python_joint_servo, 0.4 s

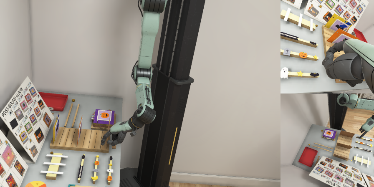R joints -62 -10 98 -32 -107 115, 300 178 102, -2 -1 -100, 53 -85 -1, 0, tips 41 93 113, 37 132 145, 7 48 77, -13 46 71. Torso joints 822. Base. Camera 970 1265 1071, -51 -73 -46, -85 52 12
arm.servo_j([-1.086, -0.170, 1.715, -0.558, -1.871, 2.014])
arm.gripper.move(0.000)
arm.move_thumb(0.041, 0.093, 0.113)
arm.move_index(0.037, 0.132, 0.145)
arm.move_middle(0.007, 0.048, 0.077)
arm.move_ring(-0.013, 0.046, 0.071)
torso.move(0.822)
base.move(0.000, 0.000, 0.000)

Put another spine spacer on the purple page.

arm.servo_j([-1.362, -0.329, 1.764, -0.476, -1.942, 2.338])
arm.move_thumb(0.042, 0.093, 0.114)
